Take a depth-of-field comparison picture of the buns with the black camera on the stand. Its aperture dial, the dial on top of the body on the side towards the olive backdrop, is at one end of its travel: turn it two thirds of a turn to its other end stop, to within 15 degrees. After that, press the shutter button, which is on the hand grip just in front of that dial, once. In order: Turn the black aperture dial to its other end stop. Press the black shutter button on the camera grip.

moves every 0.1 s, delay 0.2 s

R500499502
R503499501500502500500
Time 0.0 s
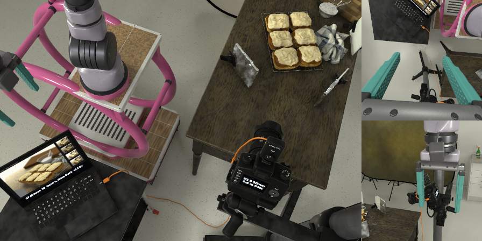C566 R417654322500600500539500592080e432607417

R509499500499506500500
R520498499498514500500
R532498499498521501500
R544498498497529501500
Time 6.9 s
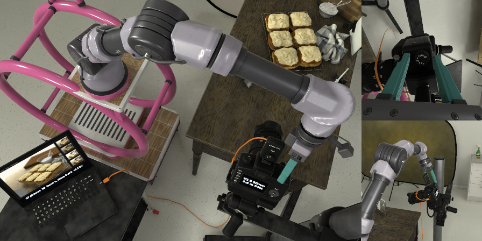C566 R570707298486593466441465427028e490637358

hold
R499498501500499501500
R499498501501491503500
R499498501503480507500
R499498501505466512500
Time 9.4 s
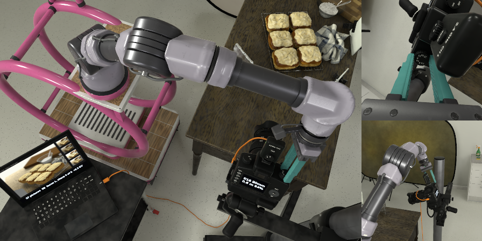C566 R570707298486593465486533593028e487640350

R498498502503483507510
R498498502501492503508
hold
R498498501500499501500
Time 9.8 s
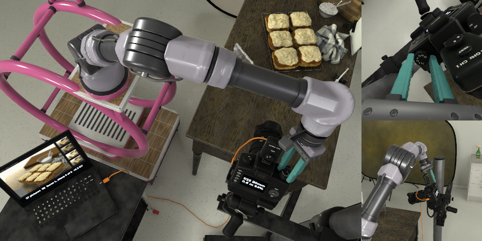C566 R570707298486593466459526587029e487640349

hold
hold
hold
hold
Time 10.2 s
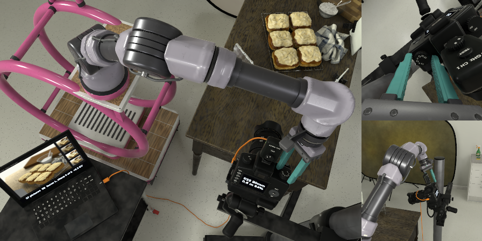C566 R570707298486593465458526587036e487640350

hold
hold
hold
R499498501
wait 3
R500495503
R501491506
R504488512
R507488517500500500464
R509493521
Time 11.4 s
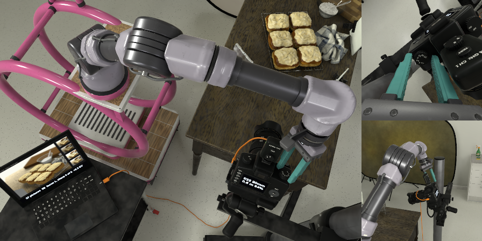C566 R570705299486593466458526587036e487639351

R510500521
R508508519e505503501
R507514516
R503517508
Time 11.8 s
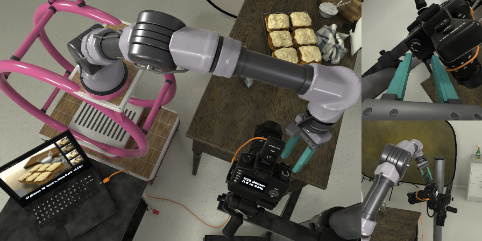C566 R574704306485593466458526587036e490640354

R501517504
R499512500
R499507500
hold
